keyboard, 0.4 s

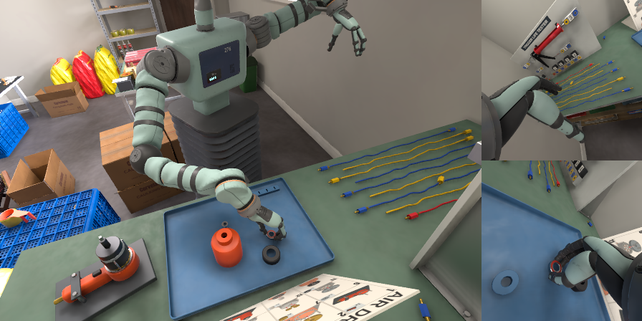R 28 591 379, 0 100 0, 92 0 -39, 20, tips 13 22 104, 20 55 106, 6 54 105. L 310 247 814, 0 100 0, -68 0 74, 81, tips 13 10 103, 18 -89 104, 3 -90 105. Base. Camera 609, -6 64 77, 100 10 0

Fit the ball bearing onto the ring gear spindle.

R> r72 w1 e2 x15 thumb 0 -1 1 index 0 2 0
